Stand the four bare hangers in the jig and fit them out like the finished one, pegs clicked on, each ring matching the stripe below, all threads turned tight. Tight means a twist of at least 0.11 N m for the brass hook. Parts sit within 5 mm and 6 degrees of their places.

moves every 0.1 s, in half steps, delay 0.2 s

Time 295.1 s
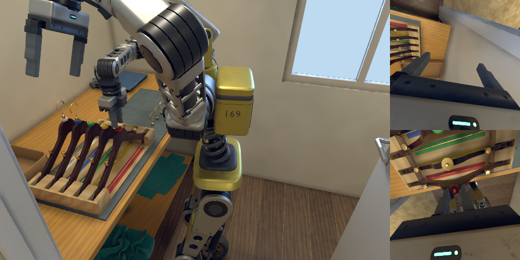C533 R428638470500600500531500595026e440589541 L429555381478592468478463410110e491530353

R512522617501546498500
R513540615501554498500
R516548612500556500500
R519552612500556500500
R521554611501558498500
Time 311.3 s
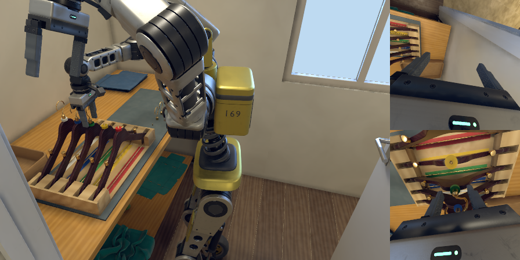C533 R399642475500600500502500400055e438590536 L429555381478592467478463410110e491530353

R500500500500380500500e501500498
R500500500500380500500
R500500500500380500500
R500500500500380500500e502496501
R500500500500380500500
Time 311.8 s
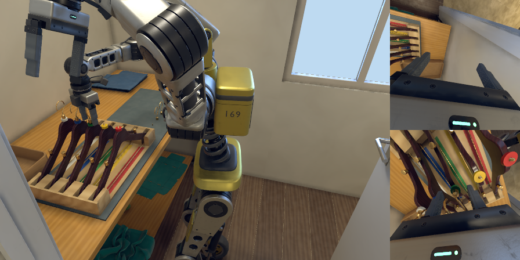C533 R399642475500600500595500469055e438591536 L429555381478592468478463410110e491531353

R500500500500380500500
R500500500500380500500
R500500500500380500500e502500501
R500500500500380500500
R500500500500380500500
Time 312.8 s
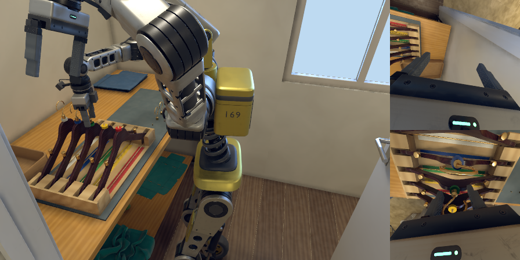C533 R399642475500600500475500597055e438591536 L429555381478592467478463410110e491531353

R498498499500420500500
R500500500500456500460
R500502500500482500460
R500500500500496500465
R500500500
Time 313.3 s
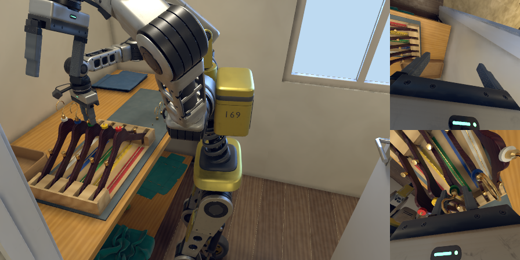C533 R399642475500600500423500564015e438591536 L429555381478592467478463410110e491531353

R500500500500510500500
R500500500500550500500e500494500
R500500500500594500500
R500500500500616500500
R500500500500620500500
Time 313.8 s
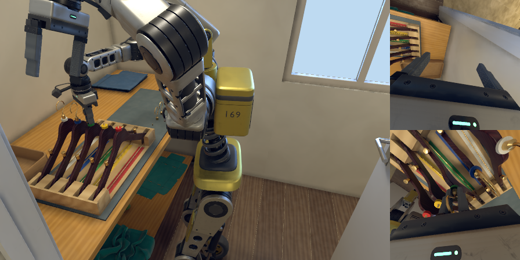C533 R399642475500600500451500587013e438591536 L429555381478592467478463410110e491530353

R500500500500620500500e500498503
R500500500500620500500
R499500502502620501500
R499500502502620501500e500496500 Le500502500
R500500503502620501500
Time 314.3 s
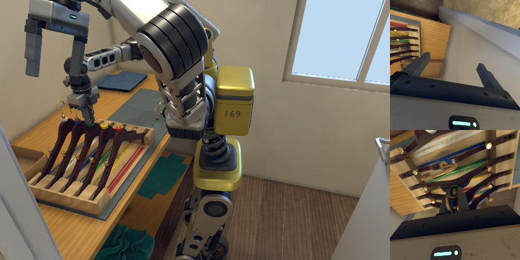C533 R399642475500600500557500582012e438592536 L429555381478592467478463410110e491530353

R500500503502620501500
R500500503500620500500e502494501
R500500503501620498500
R500500503501620498500
R500500503501620498500
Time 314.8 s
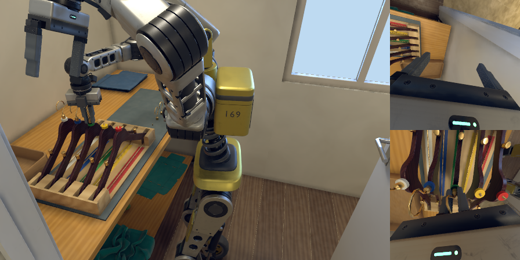C533 R399642475500600499599500485012e438590536 L429555381478592468478463410110e491531353

R502500501503620500500
R502502501503620500500e500494497
R502502501501620498500
R500500503500622500500
R500500503500620500500
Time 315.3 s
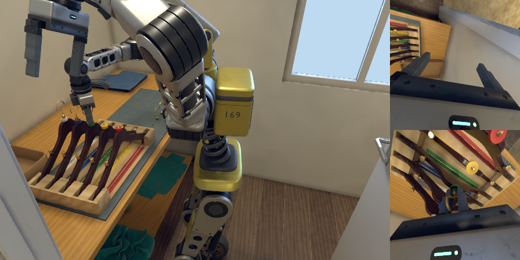C533 R399642475500600500529500404012e438590536 L429555381478592468478463410110e491531353

R500500500500620500500e500496500
R500500500500620500500
R500500500500620500500
R500500500500620500500e500498500
R500498500500620500500
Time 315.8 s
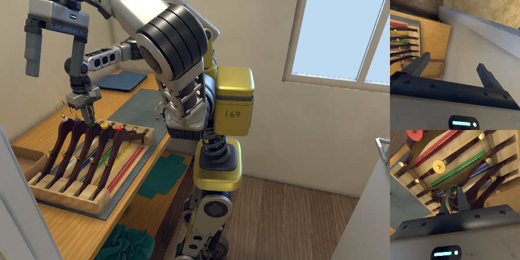C533 R399642475500600500419500441012e438591536 L429555381478592467478463410110e491531353

R500498500500620500500
R500498500500614500500e500496500
R500498500500580500500
R500498500500542500540
R500500500500518500540
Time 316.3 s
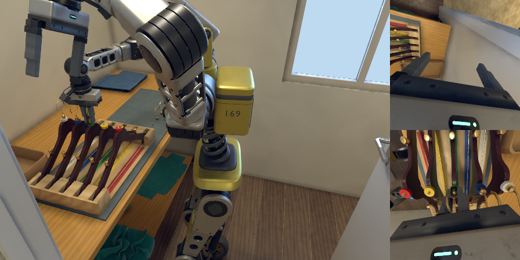C533 R399642475500600500404500529012e438590536 L429555381478592467478463410110e491530353

R500500500500506500540
R500500500500500500540
R500498500500498500540
R500498500500500500540
R500500500502500501525
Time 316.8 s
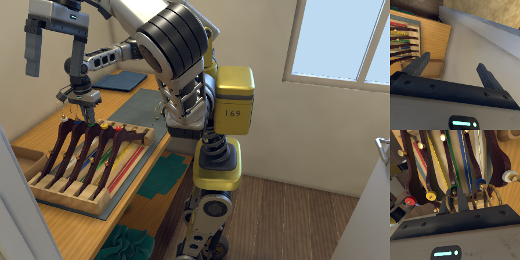C533 R399642475500600500406500533045e438590536 L429555381478592468478463410110e491530353

hold
hold
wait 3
R500500500498450499500
R500500500498400499500
R500500500500382500500e500496497
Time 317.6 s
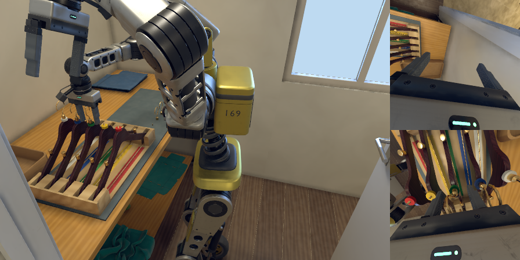C533 R399642475500600500402500519055e438590536 L429555381478592467478463410110e491530353

R500500500500382500500
R500498500500380500500
R500500500500380500500
R500500500500380500500
R500500500500380500500e502498501
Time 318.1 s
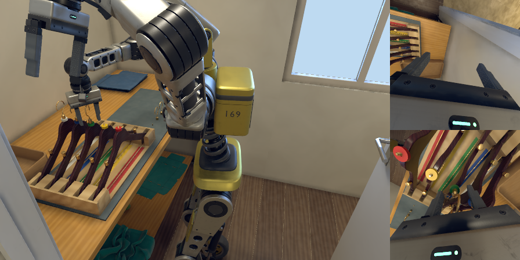C533 R399642475500600500439500421055e438591536 L429555381478592467478463410110e491530353

R500500500500380500500
R502500501500380500500
R500500500500380500500e500500500
R500500500500380500500
R500500500500380500500
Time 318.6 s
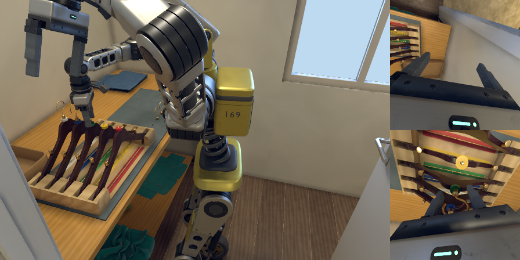C533 R399642475500600500535500406055e438591536 L429555381478592467478463410110e491531353

R500502500500380500500e502498501
R500500500500380500500
R500498500500380500500
R500500500500380500500
R500502500500380500500e502498501
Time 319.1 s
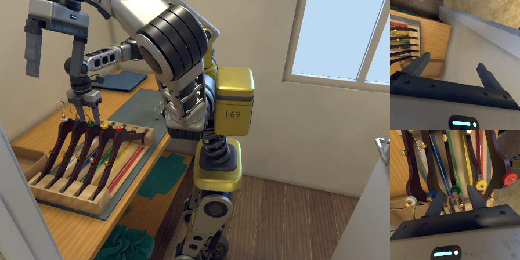C533 R399642475500600500600500491055e438591536 L429555381478592468478463410110e491531353

R500500500500380500500
R500498500500380500500
R500500500500380500500
R500502500500380500500e500498500
R500500500500380500500
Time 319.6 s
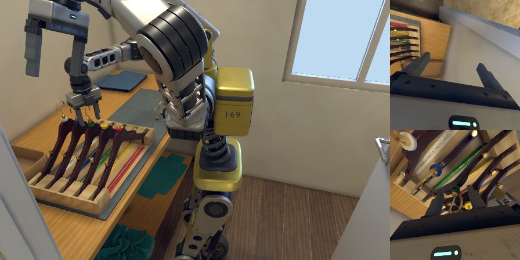C533 R399642475500600500541500591055e438592536 L429555381478592467478463410110e491531353

R500498500500380500500
R500500500500380500500e501498498
R500500500500386500500
R500500500498420499500
R500500500498458499460
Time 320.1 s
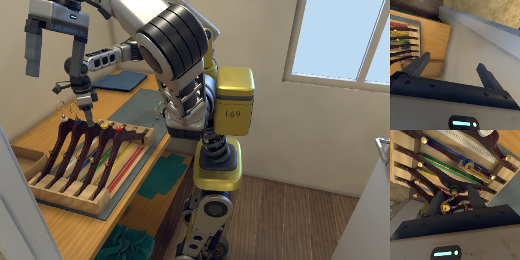C533 R399642475500600500437500578055e438591536 L429555381478592467478463410110e491531353

R500500500500484500460
R500500500500496500460
R500500500500500500485
R500500500500508500500
R500500500500550500500
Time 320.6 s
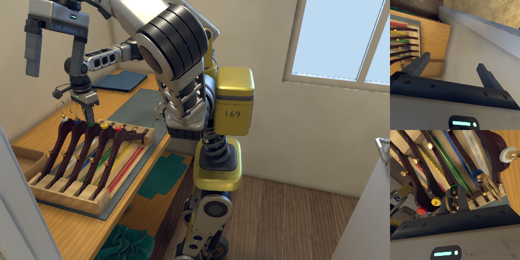C533 R399642475500600500423500564013e438591536 L429555381478592467478463410110e491531353

R500500500500594500500e499498502
R500500500500616500500
R500500500502620501500
R500500500502620501500e500496500 Le500502500
R499500502502620501500
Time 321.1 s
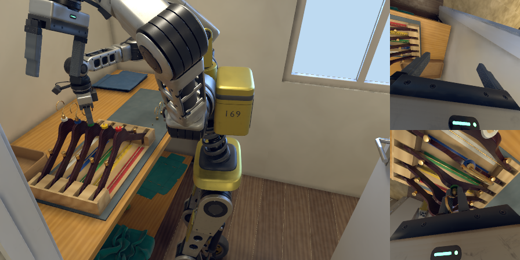C533 R400642475500600500493500600013e438592536 L429555381478592467478463410110e491530353

R499500502500620500500
R499500502501620498500e501494498
R500500503503620500500
R500500503503620500500
R500500503503620500500
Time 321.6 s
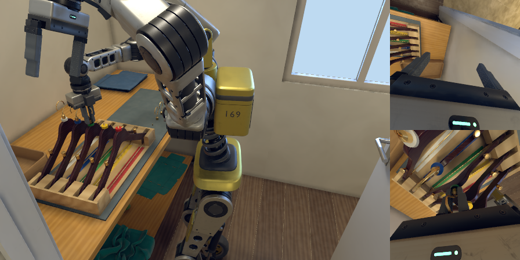C533 R399642475500600499587500550013e438590536 L429555381478592468478463410110e491531353

R500500503501620498500
R502500501501620498500e502496501
R502502501501620498500
R502502501501620498500
R502502501501620498500e498498496
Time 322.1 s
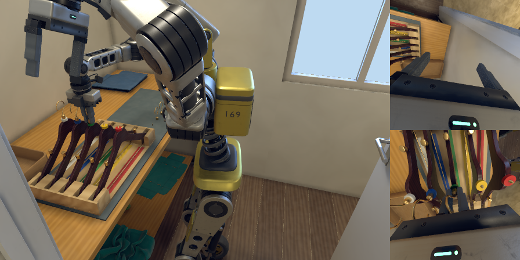C533 R399642475500600499588500453013e438591536 L429555381478592467478463410110e490531353

R502500501501620498500
R502500501501620498500
R502500501501620498500e500498497
R502500501501620498500
R502500501500620500500
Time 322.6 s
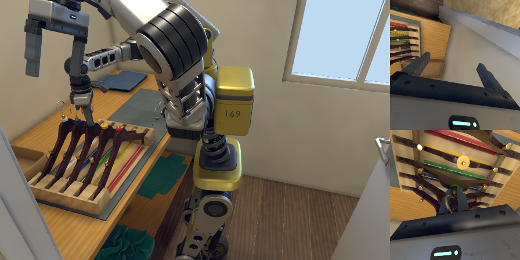C533 R399642475500600500485500401013e438590536 L429555381478592467478463410110e491531353

R502500501500620500500e500498500
R502500501498622499500
R500500500498620499500
R500500500500620500500e500498500
R500500500500614500500
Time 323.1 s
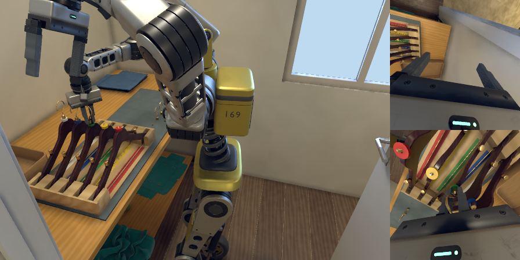C533 R399642475500600500408500461013e438591536 L429555381478592467478463410110e490531353

R500500500500580500500
R500500500500542500540
R500500500500518500540
R500500500500506500531
hold
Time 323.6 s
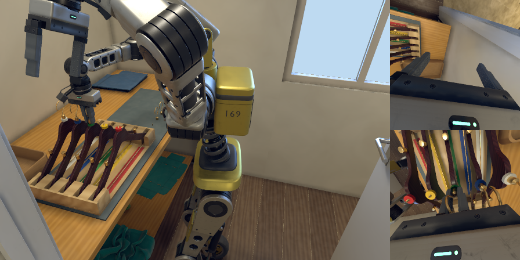C533 R399642475500600500405500532039e438591536 L429555381478592467478463410110e491530353

hold
hold
R500500500500448500500e502494501
R500500500500400500500
R500498500500382500500
R500498500498380499500
